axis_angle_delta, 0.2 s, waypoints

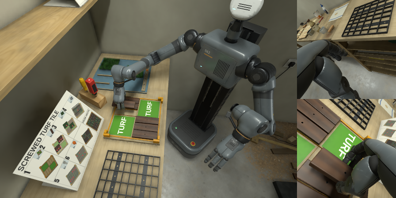R 633 -260 951, -14 -14 -98, 72 67 -20, 43, tips 17 17 123, 26 76 124, 6 77 124, -14 43 56. L 495 321 1032, 0 0 -100, -100 0 0, 96, tips 17 13 122, 29 -106 123, 6 -107 125, -18 -107 121. Base. Camera 888 309 1726, -40 -49 -77, -77 64 0

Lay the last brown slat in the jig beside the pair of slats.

right position: 0.9 2.6 -2.6; rotation: 0.08 -0.52 0.85 0.1; gripper: 2.9; thumb: 0.1 1.3 -0.2; index: -0.1 -0.8 -0.1; middle: 0.0 -0.6 -0.2; ring: 0.0 0.0 0.0
left position: 0.0 0.0 0.0
base: 0.0 0.0 0.0
